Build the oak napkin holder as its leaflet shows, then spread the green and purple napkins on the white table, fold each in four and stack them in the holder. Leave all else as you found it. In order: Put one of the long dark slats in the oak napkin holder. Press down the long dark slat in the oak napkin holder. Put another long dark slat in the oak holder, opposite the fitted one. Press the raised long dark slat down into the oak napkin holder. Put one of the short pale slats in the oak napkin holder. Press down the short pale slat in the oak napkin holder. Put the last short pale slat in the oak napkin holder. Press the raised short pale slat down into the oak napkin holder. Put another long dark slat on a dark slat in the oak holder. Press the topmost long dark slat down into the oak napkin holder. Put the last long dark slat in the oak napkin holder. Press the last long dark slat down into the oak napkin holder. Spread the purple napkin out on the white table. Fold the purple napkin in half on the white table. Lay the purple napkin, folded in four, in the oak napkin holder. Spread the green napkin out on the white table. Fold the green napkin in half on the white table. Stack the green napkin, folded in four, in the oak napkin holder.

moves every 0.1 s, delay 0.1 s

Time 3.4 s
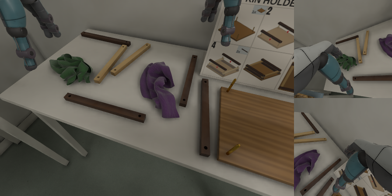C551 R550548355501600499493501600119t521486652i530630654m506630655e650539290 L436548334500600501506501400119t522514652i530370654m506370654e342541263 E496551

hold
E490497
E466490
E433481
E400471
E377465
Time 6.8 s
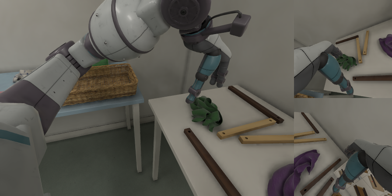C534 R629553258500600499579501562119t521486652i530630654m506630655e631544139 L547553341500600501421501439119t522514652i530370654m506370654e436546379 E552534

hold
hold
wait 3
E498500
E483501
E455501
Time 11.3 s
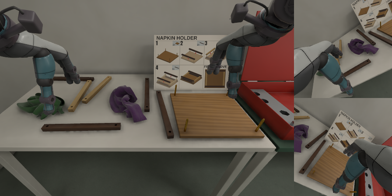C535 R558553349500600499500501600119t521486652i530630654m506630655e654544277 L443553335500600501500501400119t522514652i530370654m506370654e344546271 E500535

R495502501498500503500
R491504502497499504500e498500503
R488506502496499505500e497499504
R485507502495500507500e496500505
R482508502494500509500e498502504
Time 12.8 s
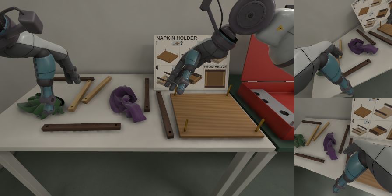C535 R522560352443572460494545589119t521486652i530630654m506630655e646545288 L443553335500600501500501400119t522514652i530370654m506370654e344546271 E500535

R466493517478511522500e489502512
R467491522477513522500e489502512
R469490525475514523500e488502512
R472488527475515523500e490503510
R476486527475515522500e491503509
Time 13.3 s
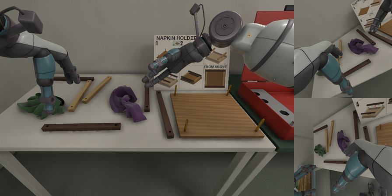C535 R502554362414522455486575565119t521486652i530630654m506630655e639546295 L443553335500600501500501400119t522514652i530370654m506370654e344546271 E500535

R479485525475514522500e491504508
R481483523476513522500e493504506
R484482518477512522500e495506504
R486482513478511522500e497508502
R489482508479510521500e499508500
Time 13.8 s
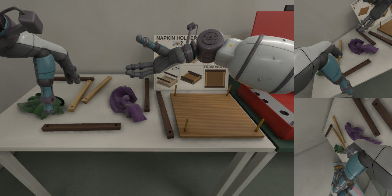C535 R489541376408465482461587529119t521486652i530630654m506630655e634549300 L443553335500600501500501400119t522514652i530370654m506370654e344546271 E500535

R492483504480510519500e503507497
R494485500480509518500e504507496
R496489499480509517500e503509496
R498494499479509515500e504510495
R499501500478508513500e503510496
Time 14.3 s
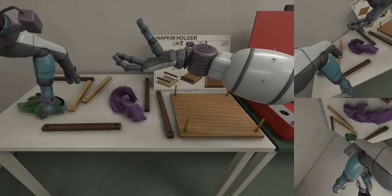C535 R486532380423437513438578509119t521486652i530630654m506630655e635552299 L443553335500600501500501400119t522514652i530370654m506370654e344546271 E500535

R499508500477508511500e503509496
R500514501476509509500e504509495
R501519502474509507500
R502523504472509505500
R505526508471509504500e501504498
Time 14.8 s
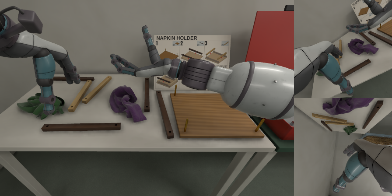C535 R487538382441439554424564489119t521486652i530630654m506630654e636557297 L443553335500600501500501400119t522514652i530370654m506370654e344546271 E500535

R508527512470510503500e499503500
R511529516467511502500e499503501
R515528520465512503500
R519525521464514504500e495497505
R521522520463515504500e494497506
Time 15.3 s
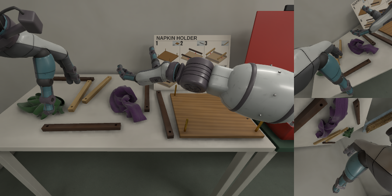C535 R493555391459480589416546472119t521486652i530630654m506630654e635559297 L443553335500600501500501400119t522514652i530370654m506370654e344546271 E500535

R521521516463515504500e493496507
R521517511464515505500e492495508
R520515505465515505500e492496508
R517511498466513505500e492496508
R514507493468512504500e492495508
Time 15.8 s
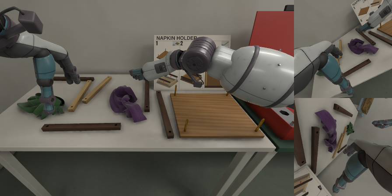C535 R505568398484541590405519475119t521486652i530630654m506630655e632557300 L443553335500600501500501400119t522514652i530370654m506370654e344546271 E500535

R513504489469511503500e491495508
R511501485471509503500e493496506
R509499483473508502500e493496506
R508498482475507501500e492496507
R508495483478506501500e493497506
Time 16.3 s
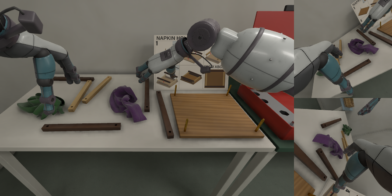C535 R512572390494583556401502487119t521486652i530630654m506630654e629555303 L443553335500600501500501400119t522514652i530370654m506370654e344546271 E500535

R508495483480505500500e496497504
R507494483481505500500e494498505
R506493484483504499500
R506493486485503499500
R505493488487502499500
